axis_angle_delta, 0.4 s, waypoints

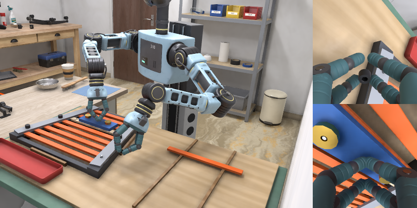R 477 168 75, 13 35 -93, -94 34 0, 0, tips 19 -2 129, 19 6 129, -19 4 130, -19 -4 130. L 521 458 88, 62 11 -78, 72 -48 50, 3, tips 19 11 129, 19 -8 128, -19 -14 130, -19 14 130. Base. Camera 903 1178 587, -54 -75 -38, -82 57 4

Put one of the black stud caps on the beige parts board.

right position: 0.1 0.0 -1.1; rotation: 0.91 -0.37 -0.20 0.3; gripper: 0.0; thumb: 0.0 3.6 -3.2; index: 0.0 -4.7 -5.3; middle: 0.0 -4.6 -5.6; ring: 0.0 4.6 -5.5
left position: -4.7 0.5 -2.4; rotation: 0.81 -0.24 -0.53 53.0; gripper: 0.0; thumb: 0.0 0.1 0.1; index: 0.0 -0.1 0.0; middle: 0.0 0.5 -0.1; ring: 0.0 -0.5 -0.1
base: 0.0 0.0 0.0
